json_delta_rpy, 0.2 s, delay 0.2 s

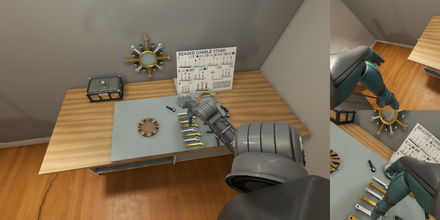R 244 -537 139, 6 -1 -100, 55 -83 4, 96, tips 15 -12 123, 21 106 124, 4 106 125, -13 107 122. L 548 119 442, 0 0 -100, -100 0 0, 96, tips 15 12 123, 21 -106 124, 4 -106 125, -13 -107 122. Base. Head -68 54. Camera 188 -68 815, 22 -55 -81, -93 -38 0

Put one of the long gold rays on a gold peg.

{"right": {"position": {"x": -2.0, "y": -0.5, "z": -0.2}, "rotation": {"roll": 0.3, "pitch": 0.2, "yaw": -0.1}}}
